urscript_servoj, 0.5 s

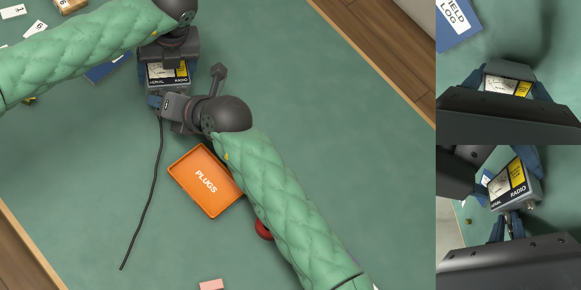R joints 79 50 -87 92 -78 40 -159, 924 -208 31, 38 63 -67, 30 -78 -55, 17. L joints 89 -11 -97 30 -81 87 -118, 990 -206 28, -8 -3 -100, 37 -93 0, 85. Torso joints 553. Camera 286 -305 1184, 45 -3 -89, 21 -97 13
servoj([1.3768, 0.8801, -1.5172, 1.6017, -1.3611, 0.6946, -2.7714]) # right
rq_move(215) # right
servoj([1.5456, -0.1919, -1.6948, 0.5248, -1.4136, 1.5185, -2.0513]) # left
rq_move(58) # left
set_torso([0.553])

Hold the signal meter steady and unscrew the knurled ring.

servoj([1.5927, 0.7743, -1.7907, 1.7589, -2.2269, 1.0245, -2.3723]) # right
rq_move(255) # right
servoj([1.5463, -0.1923, -1.6995, 0.5294, -1.4189, 1.5133, -2.0421]) # left
rq_move(81) # left
